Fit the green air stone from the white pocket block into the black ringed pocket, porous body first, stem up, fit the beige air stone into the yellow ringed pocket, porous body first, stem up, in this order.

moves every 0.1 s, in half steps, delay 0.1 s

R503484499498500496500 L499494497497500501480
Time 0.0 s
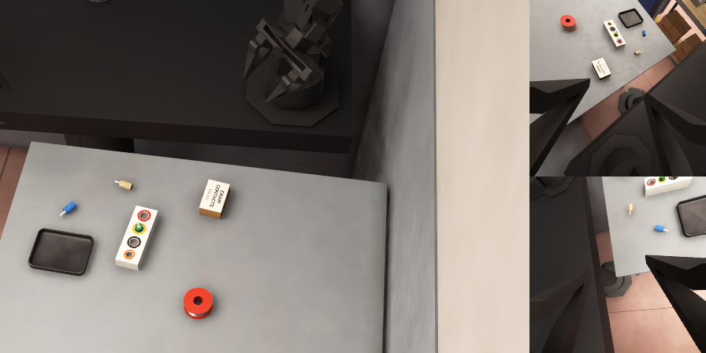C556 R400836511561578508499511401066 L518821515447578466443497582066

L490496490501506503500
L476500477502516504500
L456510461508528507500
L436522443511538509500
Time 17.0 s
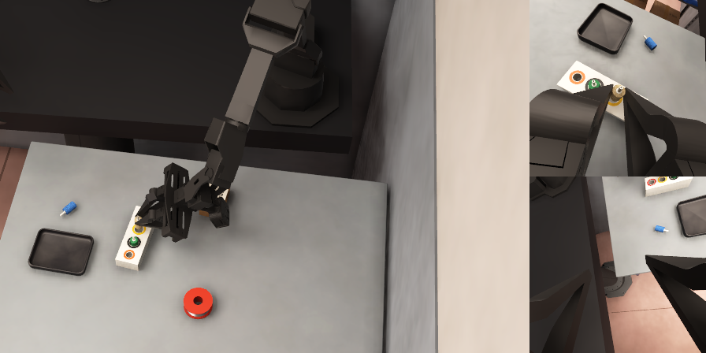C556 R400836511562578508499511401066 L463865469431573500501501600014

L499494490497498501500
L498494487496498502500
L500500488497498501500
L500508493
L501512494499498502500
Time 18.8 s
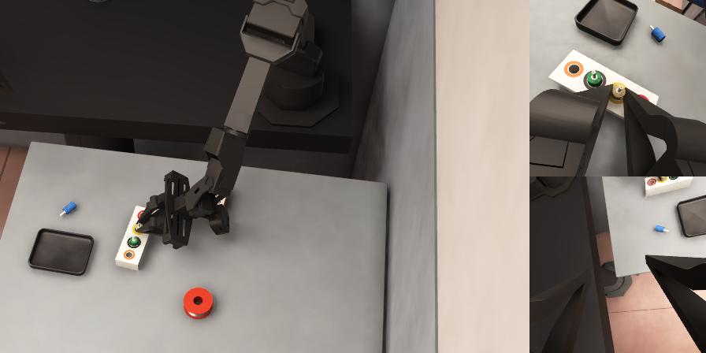C556 R400836511562578508499511401066 L463871469431573500501501600014

L496478495496500502510
hold
hold
hold
hold
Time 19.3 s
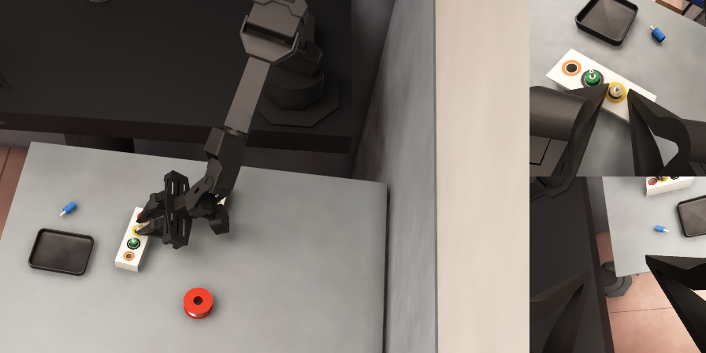C556 R400836511562578508499511401066 L463871469431573500501501600024

hold
L495450493494500503500
L494424490491498504500
L500396493
L506372497
L517368514490500506500
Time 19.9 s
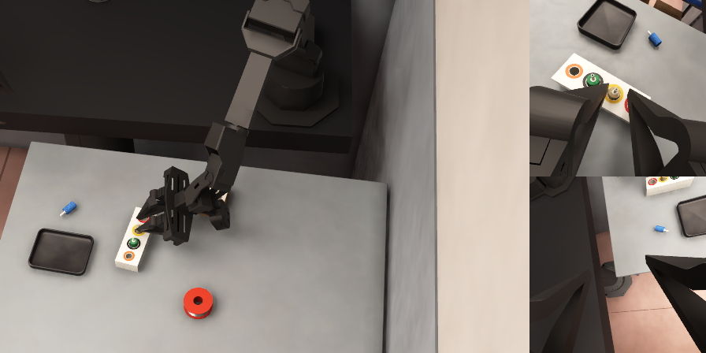C556 R400836511562578508499511401066 L464867469432573500499500600024

L529376530493500505540
L534388538494500503540
L534402538495500501540
L526416531
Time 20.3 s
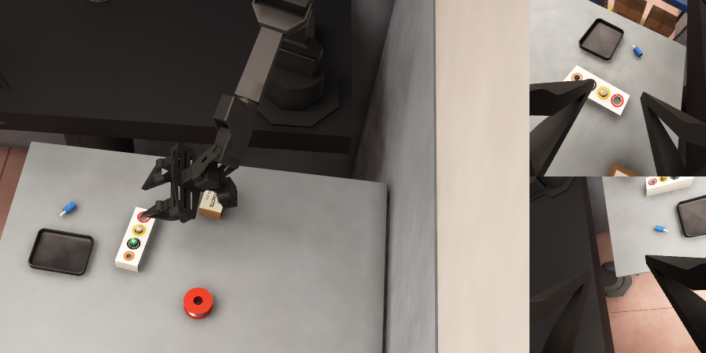C556 R400836511562578508499511401066 L467853473431573500500500600066

L519428523
L513444514
hold
hold
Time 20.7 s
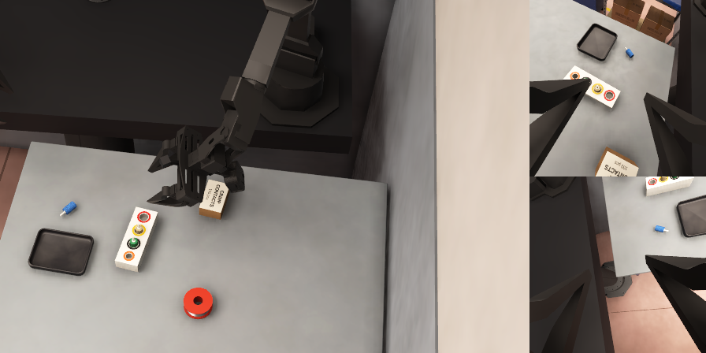C556 R400836511562578508499511401066 L470846477432573500500500600066

hold
hold
hold
hold
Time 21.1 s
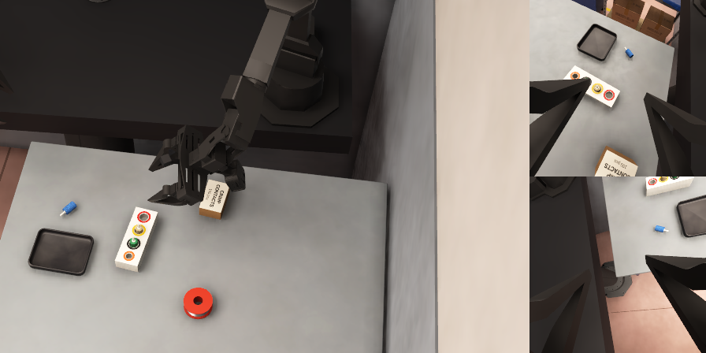C556 R400836511562578508499511401066 L470846477432573500500500600066

hold
hold
hold
hold
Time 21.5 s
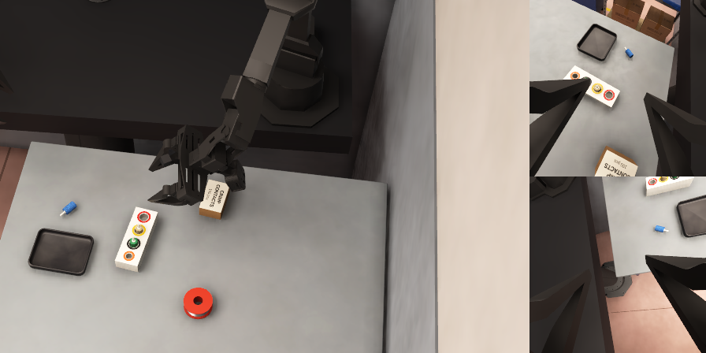C556 R400836511562578508499511401066 L470846477432573500500500600066

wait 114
L500472500
done
